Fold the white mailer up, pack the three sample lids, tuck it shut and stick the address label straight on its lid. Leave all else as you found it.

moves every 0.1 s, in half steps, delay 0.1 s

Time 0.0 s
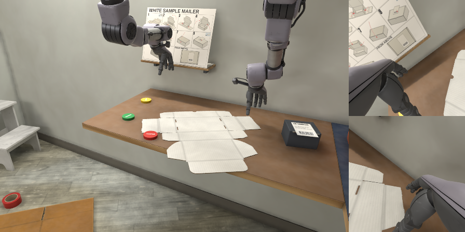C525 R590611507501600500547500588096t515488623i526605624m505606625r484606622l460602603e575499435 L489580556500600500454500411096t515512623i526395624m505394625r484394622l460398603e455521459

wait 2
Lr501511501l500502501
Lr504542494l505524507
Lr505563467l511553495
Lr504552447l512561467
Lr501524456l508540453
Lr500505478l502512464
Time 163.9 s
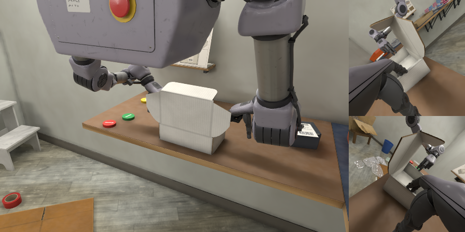C525 R560615457489599505409488541096t515488623i526608623m505608624r489540567l473538560e560566375 L483615501509599494419511558096t515512623i526393624m505389624r489460566l473463560e428559451

Li500502501m500508503
Ri499495502m500496503 Lm500509503
R498520494m500496503 L500520494m500510503
R498504494i499495502m500495503 L500504494
R500486494 L498484494m500511504
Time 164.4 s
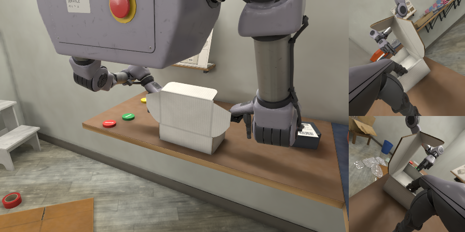C525 R560615457489599506410487541096t515488623i526607624m505608624r489540567l473538560e560566375 L483615501510599493419512558096t515512623i526394624m505390624r489460566l473463560e428559451

R500470496 L498468496m500511503
R500460496496502494500 L504458498504500508500
R510470480502514500500i500502500m500499500 L532464489508506510500i500499500m500500499
R521490455506526506500i500503499m500502498 L563478474510510514500m500494498
R526506437506532510500 L577498462510512516500m500493498
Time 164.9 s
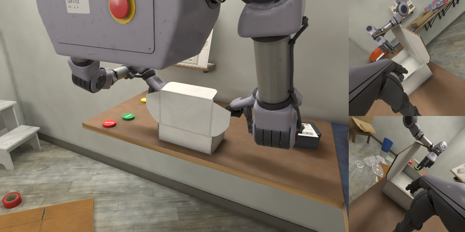C525 R560608455492600505411491545096t515488623i526603625m505604627r489540567l473538560e560567372 L485607500504600497419505559096t515512623i526395625m505401627r489460566l473463560e429560450

R524508437506532512500 L571512468510512514500
R523506443508534512500 L546534483508508508500
R521506441508534510500 L522558491502504504500m500499500
R510508438508534510500 L506572494
R496510438510532510500 L506568498
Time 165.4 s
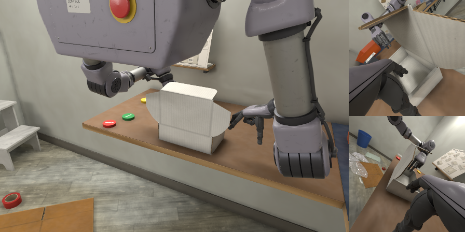C525 R566609440486598514429480568096t515488623i526605624m505606625r489540567l473538560e564569347 L499613494495600504424493565096t515512623i526396625m505394626r489460566l473463560e442562446

R476512435510534508500 L504558500
R458512429510534508500 L502548498
R446512429510534506500 L500538498
R442512437510534506500 L500530500
R433510464508534504500 L500526502
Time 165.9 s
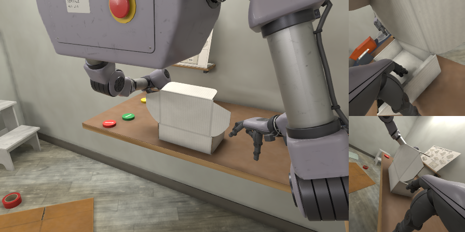C525 R559611424486595526453470583096t515488623i526605624m505606625r489540567l473538560e557564318 L500627493494600504424493565096t515512623i526396625m505394626r489460566l473463560e444562446

R422508492504530504500 L500526502
R416504518502528502500 L498528502502500500500
R423504524500524500500 L498534500
R452502515500516500500 L498534496
Li500498499
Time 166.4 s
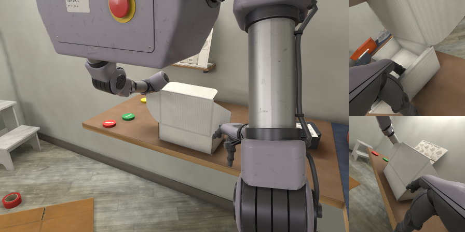C525 R540613422492594533478466591096t515488623i526605624m505606625r489540567l473538560e530564310 L500631494498600503425497566096t515512623i526396625m505391623r489460566l473463560e445561448

L500528492m500504504
R508500500500496500500 Lm500504504
R526498515500486500500 Li500497499m500504505
R547498531500476500500 Lm500504505
R555496539500468500500 Li500496499m500505505
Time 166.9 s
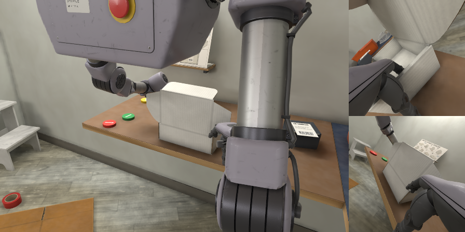C525 R539613424492594533479466592096t515488623i526605624m505606625r489540567l473538560e529565312 L500631494500600502425499566096t515512623i526397625m505392623r489460566l473463560e445560449

R545498535502464500500
R537496535502462500500m500502500 Li500501500m500505504
R531496537502462502500 Lm500506504
R527494539502464502500m500506499
R523492543502464502500m500509499
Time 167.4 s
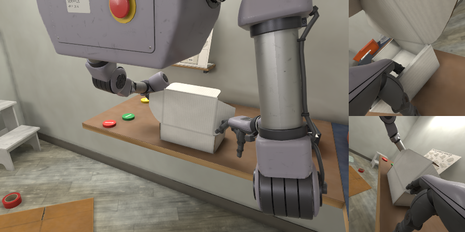C525 R550613434481593530450464579096t515488623i526605624m505600626r489540567l473538560e547570328 L501631494501600502424499565096t515512623i526395624m505392625r489460566l473463560e445560449

R517490548502464502500m500511499 Lm500506503
R511490550502462502500m500511498 Lm500507503
R503490550500462502500m500510498
R493492548500462502500m500508498
R483498542500462502500i500504498
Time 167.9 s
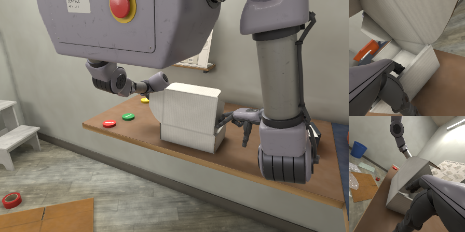C525 R554611444471592525429462560096t515488623i526603625m505606626r489540567l473538560e556571352 L501631494501600502424499565096t515512623i526395624m505393625r489460566l473463560e445560448

R473506535502462504500i501507498
R467512525500462504500i501509497m500498500 Lm500507503
R458516517500462504500i501510497m500495501 Lm500507504
R452516503500464504500i501509497m500494501
R450516493500466506500
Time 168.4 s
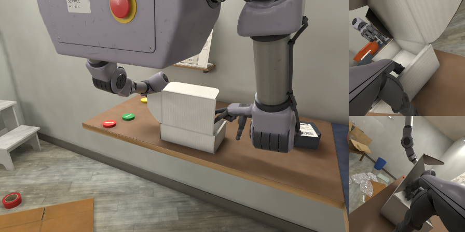C525 R548611454461591514414459530096t515488623i526605625m505610624r489540567l473538560e557568373 L501631494501600502424499565096t515512623i526395624m505392625r489460566l473463560e445560448

R466512489500476504500
Lm500509503
Ri500502499 Lm500510503
hold
R498502492i500501500 Lm500510503
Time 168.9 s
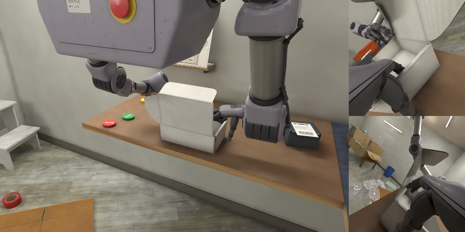C525 R542613454457590508411456515096t515488623i526608623m505606625r489540567l473538560e555566379 L501631494501600502424499566096t515512623i526395624m505392625r489460566l473463560e445560448

Ri500499501 Lm500510504
Lm500511504
hold
hold
hold
Lm500512504
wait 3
Lm500513504
hold
Ri500499500
hold
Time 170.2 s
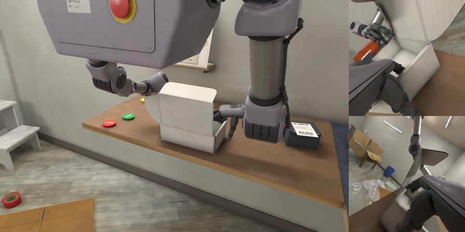C525 R541613454456590508412456515096t515488623i526606624m505606625r489540567l473538560e555566379 L501631494501600502424499566096t515512623i526395624m505393625r489460566l473463560e445560448

hold
Ri500502499
Ri500504499 Lm500514503
hold
Ri500505498
Lm500513504
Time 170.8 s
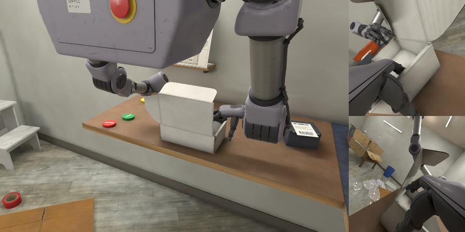C525 R542613454457590508412456515096t515488623i526603625m505606625r489540567l473538560e555566379 L502631494501600502424500566096t515512623i526395624m505393625r489460566l473463560e445560448

Ri500505498
R502502494500502500500
R518496496500512498500
R536492497498526496500
R542488493498534494500i500505498
R538490485498536494500 Lm500514504
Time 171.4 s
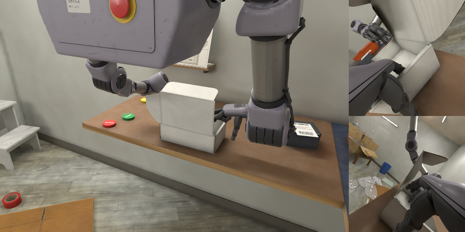C525 R546612454459591512413458526096t515488623i526606624m505606625r489540567l473538560e556567376 L501631494501600502424500565096t515512623i526395624m505393625r489460566l473463560e445560448

R531488477498536496500
R525490469498536496500i500503499
R517496464500536498500i500502499
R511504458500534498500
R503506470500522500500i500499500
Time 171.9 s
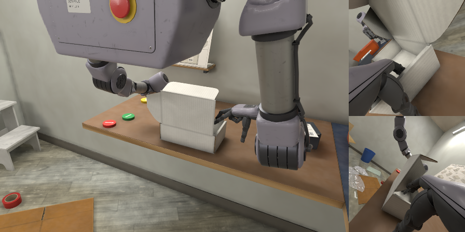C525 R553610448468592522424461553096t515488623i526609623m505606625r489540567l473538560e557570359 L502631494501600502424500565096t515512623i526395624m505394625r489460566l473463560e445560448

Ri500498501
hold
Ri500498501
Lm500513504
hold
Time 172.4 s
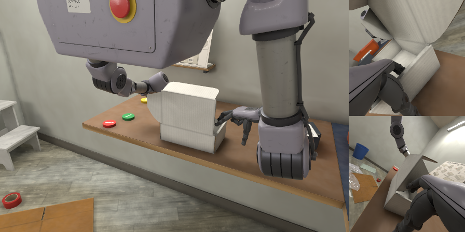C525 R554610446470592524428461558096t515488623i526606624m505606625r489540567l473538560e556571352 L502631494501600502424500565096t515512623i526395624m505394625r489460566l473463560e445560448

R500502494
hold
hold
R498500494
hold
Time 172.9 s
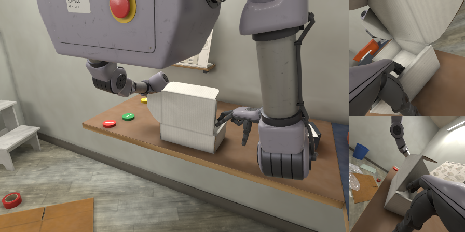C525 R554610446470592524428461558096t515488623i526606624m505606625r489540567l473538560e556571352 L502631494501600502424500565096t515512623i526395624m505394625r489460566l473463560e445560448

hold
R521498525494492492500 L490494492506496514500
R541496553490486484500 L488456492m500513503
R554490575488484480500 L494422500506494512500
R548492575488482480500 L498402506504494506500m500494498
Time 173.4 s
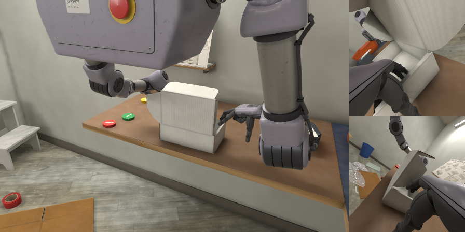C525 R559610451475595518422469554096t515488623i526605624m505606625r489540567l473538560e559570359 L500625493497600503423496564096t515512623i526395624m505406629r489460566l473463560e443562446

R522492563490482480500 L492408502500492502500m500489497
R493496552490480480500 L478416501496490498500m500489497
R465498547492478480500 L446444507492482490500
R453498543492478482500 L414478514490476484500
R445500537492478482500 L394500515485472478500m500499500
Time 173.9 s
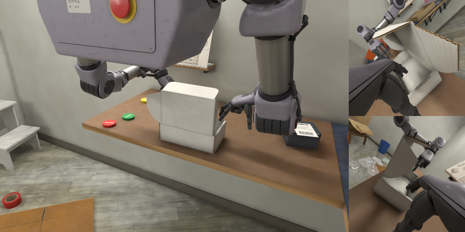C525 R561608466489599506410488541096t515488623i526606624m505606625r489540567l473538560e562563382 L493606495500600501417499555096t515512623i526395624m505394625r489460566l473463560e435563445

R445508533492478482500 L394504511485470476500
R455526523494482482500 L406504498489466478500
R464548507496488486500 L419506480494464482500
R472566493496494488500 L431512456496464484500
R476568489498498492500 L441514443498462484500
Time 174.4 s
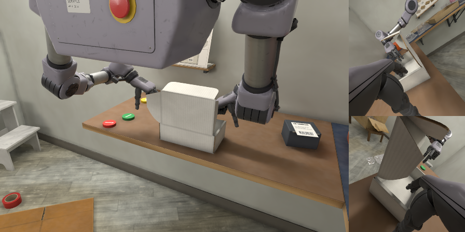C525 R551613472502600499404502528096t515488623i526606624m505606625r489540567l473538560e553560394 L473606495517598495407518532096t515512623i526395624m505394625r489460566l473463560e408561439

R484560490500498494500 L446512439498462486500
R490548492500498496500 L448510437498462486500
R496536496 L452512439498462486500
R498530500 L458514437500462488500
R500528500 L488514436500462490500
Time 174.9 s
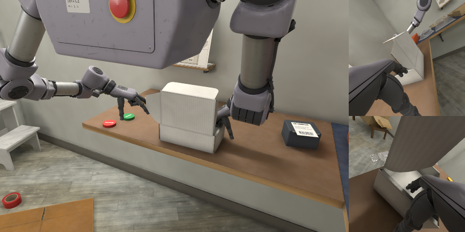C525 R547628470506600498404507526096t515488623i526606624m505606625r489540567l473538560e550561394 L458609479530595501405531496096t515512623i526395624m505394625r489460566l473463560e382554418

R500528500 L520516431500462494500
R502530498 L552516433500462496500
R502536496 L560514438500466498500
R502534494 L541508463500478500500
R500532494m500499504 L514502486
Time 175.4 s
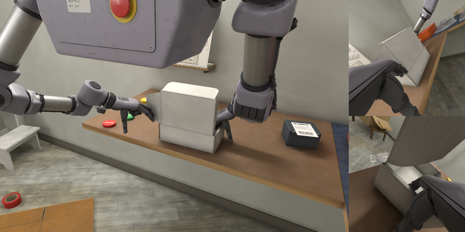C525 R546631471502600500403502525096t515488623i526606624m505607622r489540566l473538560e551560395 L466613463532594512412534467096t515512623i526395624m505394625r489460566l473463560e380554395

Rr500499500 L498498500
Rm500499505 L496498504500504498500
Rm500499505 L497498530500512500500
L499498558500524500500
Rm500500505 L502496568500532500500
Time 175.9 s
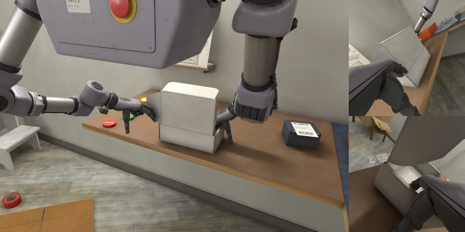C525 R546631471501600501403500525096t515488623i526606624m505606624r489541566l473538560e552559395 L467613466532594511411534470096t515512623i526395624m505394625r489460566l473463560e381555395

Rr500499500 L505496558500536498500
L509498546500538498500
L513498540500538498500m500497499
L517496540500538498500
Rr500498500 L523494543500538498500m500493499
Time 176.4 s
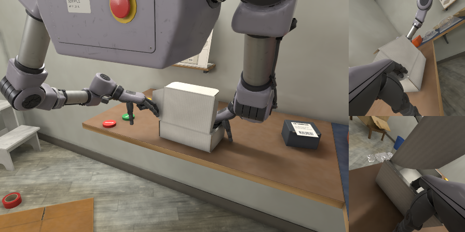C525 R547631472501600502404501526096t515488623i526606624m505608626r489541566l473538560e552559396 L469612480536593500407536500096t515512623i526395624m505400626r489460566l473463560e390561414

Rm500497503 L531492541500536498500m500490499
R497534478 L537492535498536498500m500486498
L543492527498538498500m500484498
L549492521498538496500m500480497
Rm500497502r500501500 L552498509498536496500m500476496
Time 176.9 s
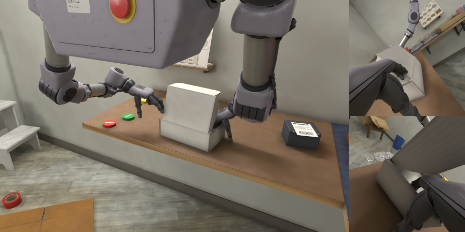C525 R547631473501600503404501528096t515488623i526606624m505607626r489539566l473538560e552559395 L476610489536592487413538531096t515512623i526395624m505407627r489460566l473463560e408564433

Rm500498502 L554506497498536498500m500474495
L554512483498538498500i500502501m500473494
Rm500507501 L549514473498538498500i500503501m500472492
Rm500511501 L547518459498536498500m500472491
Rt501502501m500513501 L543520453498532500500i500501500m500477491
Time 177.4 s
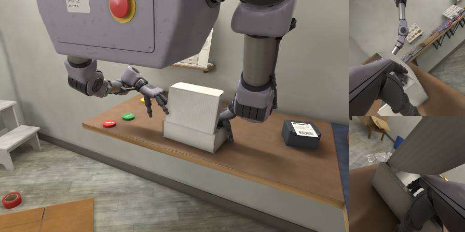C525 R547631472501600502404501527096t515486622i526606624m505597626r489540566l473538560e552559395 L485611488534590473431544557096t515512623i526396625m505390625r489460566l473463560e425562447

Rm500514501 L529516463498520502500i500501501m500487494
Rt501503501m500516501 L521514471500510504500i500502501m500487495
Rt501505502m500517500 Lm500488495
Rt500506502m500518500 L515512480i500504501m500488496
Rm500520499 Lm500489496
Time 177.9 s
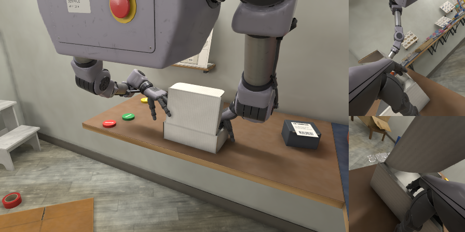C525 R548631472501600502403501526096t515485622i526606624m505599625r489540566l473538560e553559395 L488612484534588468437547562096t515512623i526392623m505389624r489460566l473463560e431561448

Rt500506502m500521499 Li500505501m500490497
Rm500521498 Lm500491497
Rm500522498 Li500505502m500492498
Rm500522497 Li499505502m500493499
Rm500523497 Li499508502m500494499
Rm500524496 Li499510503m500494499
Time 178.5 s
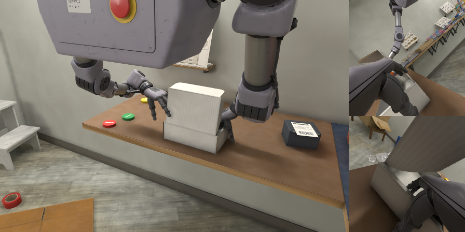C525 R548631472501600502403501526096t515488623i526606624m505600625r489540566l473538560e553559395 L488612484535588467438548562096t515512623i526394624m505390624r489460566l473463560e431561448

Li499511503m500494499
Li499511503m500495499
Rm500492502 Li499513503
Rt499506502m500485503 Lm500495499
Rt499507502m500483503
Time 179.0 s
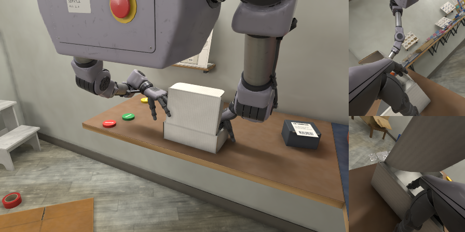C525 R549631472504600500404504526096t516485622i526607624m505622622r489540566l473538560e552559395 L488611484535588467438548562096t515512623i526397625m505392625r489460566l473463560e431561448

Rt499508502m500483503
Ri500499500m500484503 Lm500495499
Rt499508502m500483504
Rm500483504
Ri500499501m500482504
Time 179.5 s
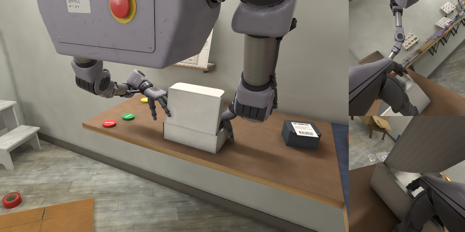C525 R548631472503600501404503526096t516488623i526605624m505613623r489540566l473538560e552559395 L488611484535588467438548562096t515512623i526397625m505393625r489460566l473463560e431561448

Rt498507502i500498501m500482504 Lm500496500
Rt498506501m500481504
Rt498505501i500501500m500480504
Ri500502499
Rt498504501i500503499m500479503 L512514486506506510500m500497500
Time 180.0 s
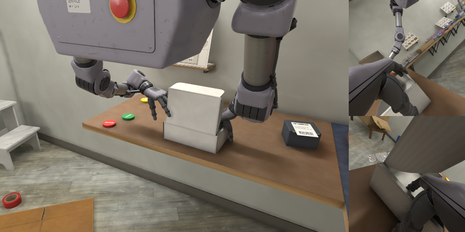C525 R548631472502600501403502526096t516491623i526604625m505611624r489540566l473538560e552559395 L488611484535588467438548562096t515512623i526397625m505393625r489460566l473463560e431561448

Rm500479503 L504510502508494512500
Rm500478503 L496504518508482514500
Rt499503501 L487498524510472514500
Rm500480503 L479494525510468512500m500499500
L468494515506466510500m500500499
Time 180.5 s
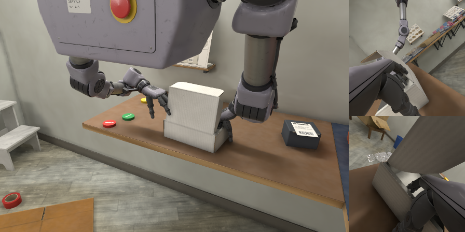C525 R547631472502600502404501527096t515491623i526606624m505605625r489540566l473538560e552559395 L486611488535590474427543553096t515512623i526398625m505391626r489460566l473463560e427562446

L460492507504464506500m500501500
Rt499502500 L454496497504460504500m500502500
R498528482t499501500m500483503 L458504489504464504500m500502500
R502498486t499502500 L468504491502476504500i500502501m500502500
R504468490m500485503 L480500500500490504500i501490498
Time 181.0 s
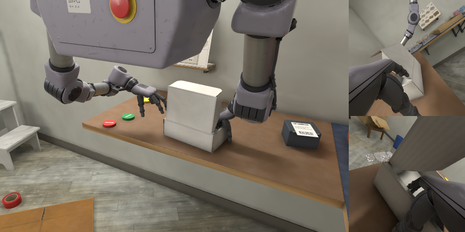C525 R547631472502600502404501528096t515492624i526606624m505603625r489540566l473538560e552560395 L477610489536593488412538530096t515512623i525408627m505393625r489460566l473463560e411564435

R506466496t500502501m500490502 Li501487497
R504478506t500496500m500510499 Li501489497
Rt501494499i500499500m500515498
Rm500515497 L498502498
hold
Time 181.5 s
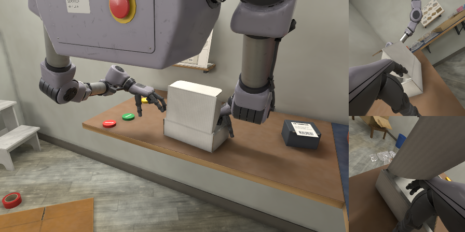C525 R548626471506600498404507526096t515490624i526605624m505601627r489540566l473538560e550560394 L476609489535593489411537528096t515512623i526395624m505393625r489460566l473463560e408564434

Ri500501500
R500500502m500501500
R502500504 L502504500
hold
hold
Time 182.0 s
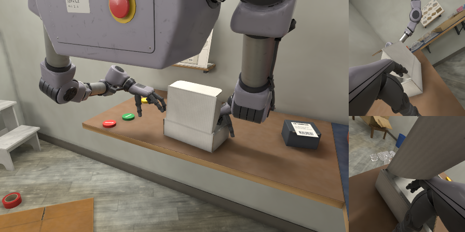C525 R548626472507600498404507526096t515488623i526606624m505606625r489540566l473538560e550560395 L476610490535593489411537528096t515512623i526395624m505393625r489460566l473463560e408563435

R500502500
hold
R500492502 L498500502
R504462506 L494498506502500502500
R506430510 L490496512502500506500
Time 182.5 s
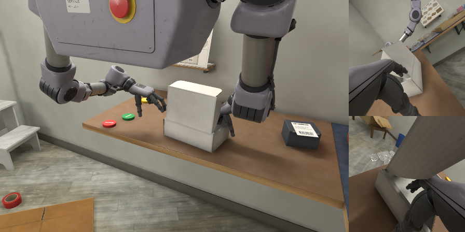C525 R548624472507600498404507526096t515488623i526606624m505606625r489540566l473538560e551560395 L476610490535593489411536528096t515512623i526395624m505393625r489460566l473463560e408564435

R510412512 L488494514502498506500
R514418508500502502500 L488494514502498506500
R532444491504508512500 L488496512502498506500
R551476475507514522500 L488496512502500506500
R563498462509518528500 L490496512502500506500
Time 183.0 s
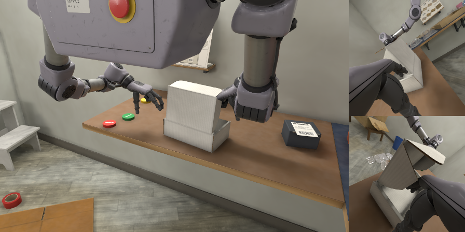C525 R552606473502600500404502530096t515488623i526606624m505606625r489540566l473538560e553560395 L472608494530595491409531527096t515512623i526395624m505393625r489460566l473463560e406562437

R565506462509518530500 L488496512502500506500
R561510462511518530500 L488494514502498506500
R557508467511518526500 L488494512500498506500
R535506477 L494498508
R514504492502504506500 L496500504
